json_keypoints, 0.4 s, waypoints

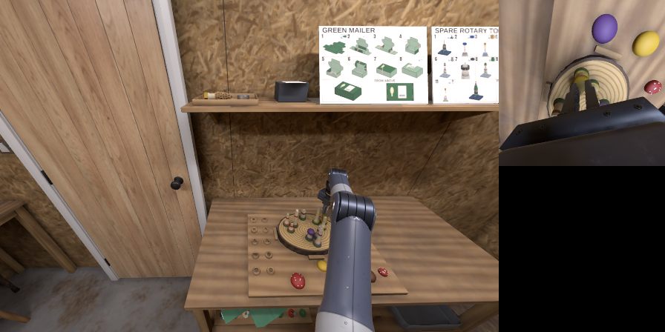R 660 -257 124, -1 0 -100, -81 -58 0, 14. Base. Camera 32 151 760, 87 -1 -49, -1 -100 0
{"arm": {"points": [660.4, -257.3, 243.6, 673.4, -247.1, 123.5, 645.6, -266.9, 123.7]}, "base": [0.0, 0.0, 0.000]}

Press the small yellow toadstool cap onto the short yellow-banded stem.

{"arm": {"points": [640.2, -269.9, 272.3, 667.1, -249.1, 152.3, 612.6, -290.1, 152.4]}, "base": [-0.2, 0.2, 0.000]}
